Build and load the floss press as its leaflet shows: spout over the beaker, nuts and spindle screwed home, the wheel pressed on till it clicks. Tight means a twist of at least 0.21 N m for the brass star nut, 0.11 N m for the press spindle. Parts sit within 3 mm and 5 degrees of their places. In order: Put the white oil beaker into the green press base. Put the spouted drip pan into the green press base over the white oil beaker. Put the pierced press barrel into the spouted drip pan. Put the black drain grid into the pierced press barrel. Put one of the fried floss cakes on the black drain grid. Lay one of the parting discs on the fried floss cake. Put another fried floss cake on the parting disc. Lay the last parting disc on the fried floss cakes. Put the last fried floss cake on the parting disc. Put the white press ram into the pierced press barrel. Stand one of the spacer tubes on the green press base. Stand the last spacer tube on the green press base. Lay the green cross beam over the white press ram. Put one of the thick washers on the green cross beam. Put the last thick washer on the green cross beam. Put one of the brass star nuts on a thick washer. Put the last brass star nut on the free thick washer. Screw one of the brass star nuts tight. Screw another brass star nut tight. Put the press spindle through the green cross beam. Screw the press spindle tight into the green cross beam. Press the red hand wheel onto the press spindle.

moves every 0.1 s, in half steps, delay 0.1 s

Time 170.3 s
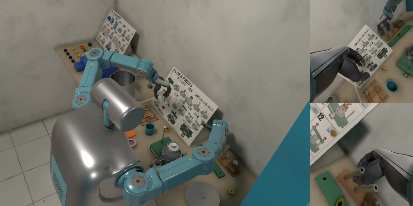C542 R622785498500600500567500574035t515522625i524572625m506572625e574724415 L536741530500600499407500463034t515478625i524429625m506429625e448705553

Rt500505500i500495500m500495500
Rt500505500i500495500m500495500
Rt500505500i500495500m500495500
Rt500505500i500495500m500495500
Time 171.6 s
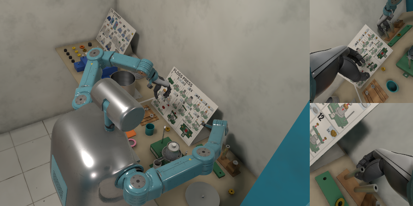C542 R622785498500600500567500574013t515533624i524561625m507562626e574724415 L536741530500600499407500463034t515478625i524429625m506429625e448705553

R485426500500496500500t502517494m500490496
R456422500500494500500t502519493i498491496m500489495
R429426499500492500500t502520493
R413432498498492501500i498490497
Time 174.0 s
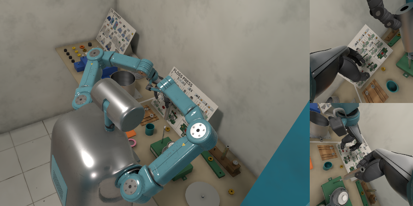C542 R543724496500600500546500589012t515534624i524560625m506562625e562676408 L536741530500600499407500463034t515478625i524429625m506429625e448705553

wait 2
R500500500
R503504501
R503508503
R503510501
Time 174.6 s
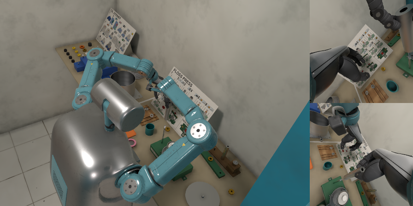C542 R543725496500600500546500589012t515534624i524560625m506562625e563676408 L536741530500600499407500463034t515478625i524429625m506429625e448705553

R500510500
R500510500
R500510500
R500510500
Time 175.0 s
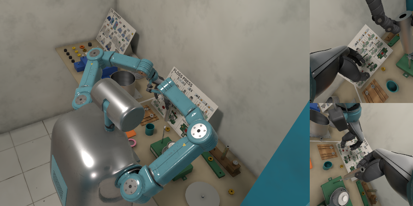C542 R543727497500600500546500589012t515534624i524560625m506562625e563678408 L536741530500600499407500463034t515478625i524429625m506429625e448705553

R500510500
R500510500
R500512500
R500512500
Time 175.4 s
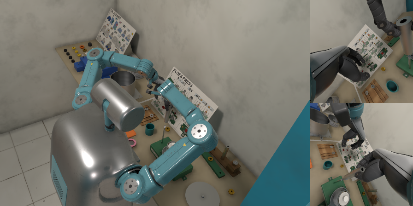C542 R543730497500600500546500589012t515534624i524560625m506562625e564678408 L536741530500600499407500463034t515478625i524429625m506429625e448705553

R500510500
R500510500
R500510500
R500510500
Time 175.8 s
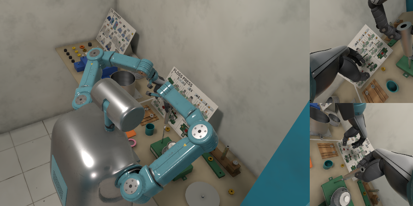C542 R543732497500600500546500589012t515534624i524560625m506562625e564680409 L536741530500600499407500463034t515478625i524429625m506429625e448705553

R500510500
R500510500
R500508500
R500508500
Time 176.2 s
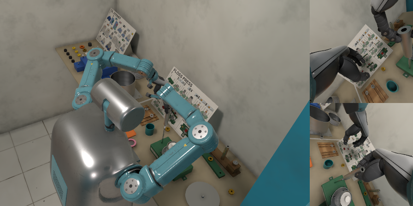C542 R543735497500600500546500589012t515534624i524560625m506562625e565681409 L536741530500600499407500463034t515478625i524429625m506429625e448705553

R500508500
R500506500
hold
R499502498
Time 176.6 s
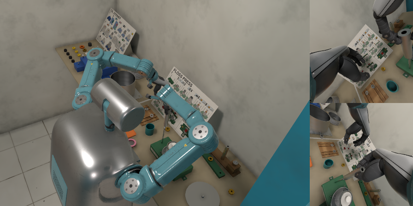C542 R543736497500600500546500589012t515534624i524560625m506562625e565681410 L536741530500600499407500463034t515478625i524429625m506429625e448705553

R499502498
R500504500
R500506500
R500498500
hold
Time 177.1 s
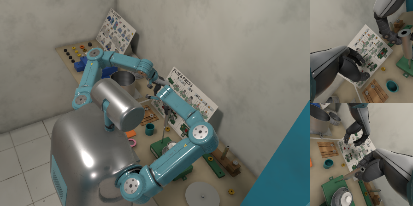C542 R543737497501600500546500589012t515534624i524560625m506562625e565681410 L536741530500600499407500463034t515478625i524429625m506429625e448705553

hold
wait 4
R498496501
hold
R501494502
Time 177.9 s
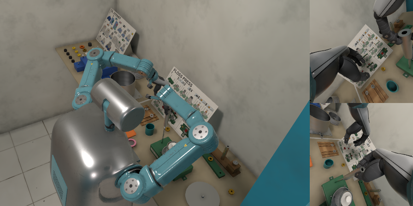C542 R543736497500600500546500589012t515534624i524560625m506562625e565681410 L536741530500600499407500463034t515478625i524429625m506429625e448705553

R503496501
hold
R500502500
R500502500
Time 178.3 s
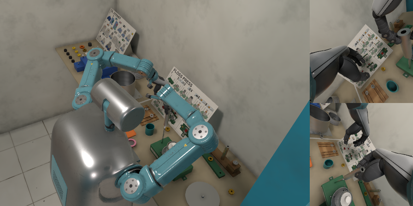C542 R544736497500600500546500589012t515534624i524560625m506562625e565681410 L536741530500600499407500463034t515478625i524429625m506429625e448705553

R500502500
R500502500
R500502500
R500504500
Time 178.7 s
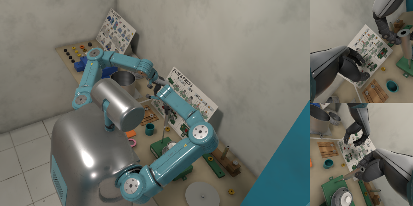C542 R544737497500600500546500589012t515534624i524560625m506562625e565682410 L536741530500600499407500463034t515478625i524429625m506429625e448705553

hold
R500498500
Rm500488494
hold
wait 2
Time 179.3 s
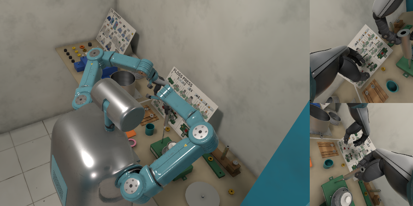C542 R544737497500600500546500589012t515534624i524560625m507561625e565682410 L536741530500600499407500463034t515478625i524429625m506429625e448705553

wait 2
R499498498
R499494498
hold
R497496499
hold
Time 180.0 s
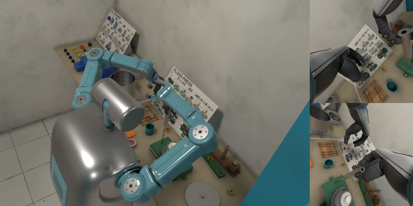C542 R543736497500600500546500589012t515533624i524560625m507561625e565681410 L536741530500600499407500463034t515478625i524429625m506429625e448705553

R497500499
hold
R499502498
R500504500
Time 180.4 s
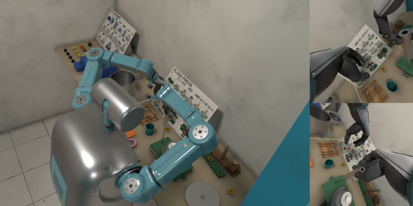C542 R543736497500600500546500589012t515533624i524560625m507561625e565681410 L536741530500600499407500463034t515478625i524429625m506429625e448705553

hold
R500502500
R500504500
R500498500
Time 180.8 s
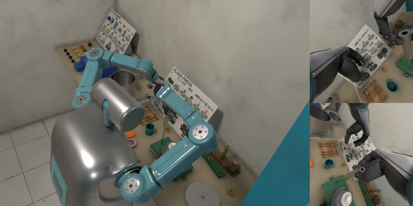C542 R543737497500600500546500589012t515533624i524560625m507561625e565682410 L536741530500600499407500463034t515478625i524429625m506429625e448705553

hold
hold
Rt501518493
hold
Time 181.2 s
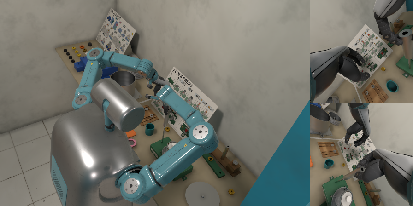C542 R543737497500600499546500589012t515533624i524560625m507561625e565682410 L536741530500600499407500463034t515478625i524429625m506429625e448705553

hold
hold
R499488498502500499500
R498474496504500498500
R498454496504500498500
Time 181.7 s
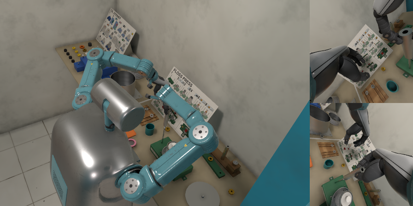C542 R543735497501600500546499589013t515533624i523560625m507561625e565681409 L536741530500600499407500463034t515478625i524429625m506429625e448705553

R498440495504500498500
R498450496504500498500
R498468496504500498500
R499486498
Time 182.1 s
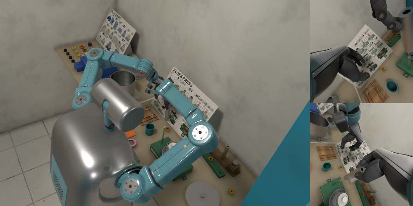C542 R543726496502600503546496589013t515533624i523560625m507561625e564678407 L536741530500600499407500463034t515478625i524429625m506429625e448705553

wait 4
R500498500
hold
hold
R500500500
R498506501
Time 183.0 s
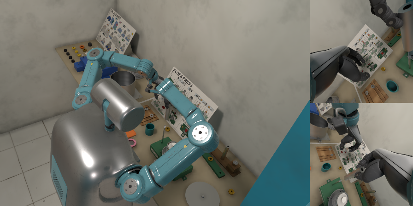C542 R543724496502600504546496589013t515533624i523560625m507561625e564677406 L536741530500600499407500463034t515478625i524429625m506429625e448705553

R498510501
R500510500t502519494
R500510500
R500510500
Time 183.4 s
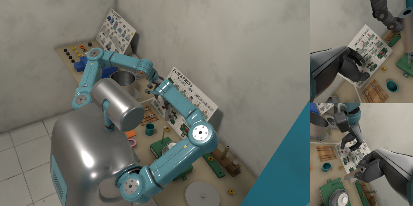C542 R542726496502600504546496589013t515533624i523560625m507561625e564678407 L536741530500600499407500463034t515478625i524429625m506429625e448705553

R500510500
R500510500e498498501
R500510500
R500510500
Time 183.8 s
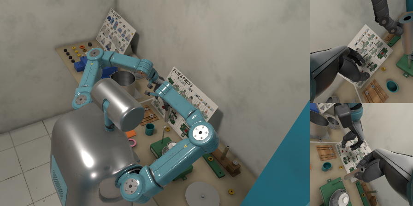C542 R543729496502600504546496589013t516533624i523560625m507561625e565679407 L536741530500600499407500463034t515478625i524429625m506429625e448705553

R500510500
R500510500
R500510500
R500510500
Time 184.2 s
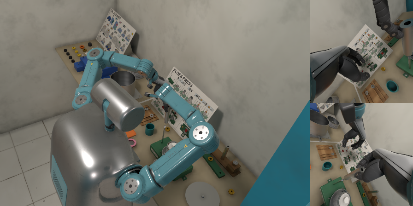C542 R543731496502600504546496589013t516533624i523560625m507561625e565679407 L536741530500600499407500463034t515478625i524429625m506429625e448705553

R500510500
R499510498
R499510498
R500510500
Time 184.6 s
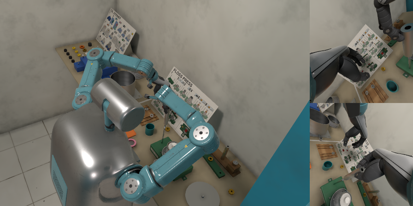C542 R542734496502600504546496589013t516533624i523560625m507561625e565680408 L536741530500600499407500463034t515478625i524429625m506429625e448705553

R500510500
R498508501
R500506500
R500504500
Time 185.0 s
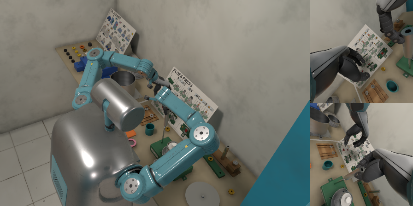C542 R542736496502600504546496589013t516533624i523560625m507561625e566681408 L536741530500600499407500463034t515478625i524429625m506429625e448705553

R500504500
hold
R500502500
R500504500
R500506500
R500498500
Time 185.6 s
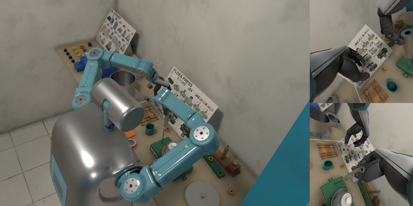C542 R543737496502600504546495589013t516533624i523560625m507561625e566682408 L536741530500600499407500463034t515478625i524429625m506429625e448705553

hold
hold
hold
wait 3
R499496498
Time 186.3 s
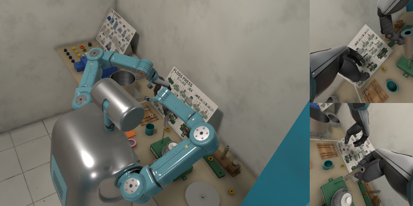C542 R543737496502600504546496589013t516533624i523560625m507561625e566682408 L536741530500600499407500463034t515478625i524429625m506429625e448705553

R500494500
R503494501
hold
R500500500
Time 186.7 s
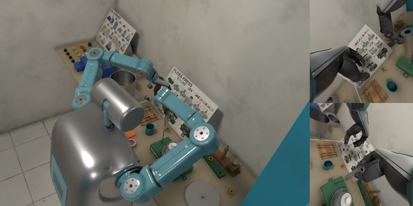C542 R543736496502600504546496589013t516533624i523560625m507561625e566682408 L536741530500600499407500463034t515478625i524429625m506429625e448705553

R500502500
R500502500
R500502500
R500502500
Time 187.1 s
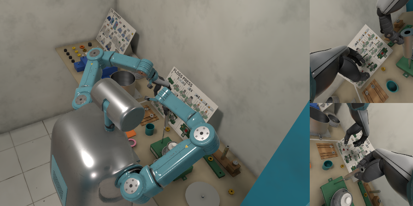C542 R543736496502600504546496589013t516533624i523560625m507561625e566682408 L536741530500600499407500463034t515478625i524429625m506429625e448705553

R500502500
R500504500
R499506498
R500498500
R500498500
hold
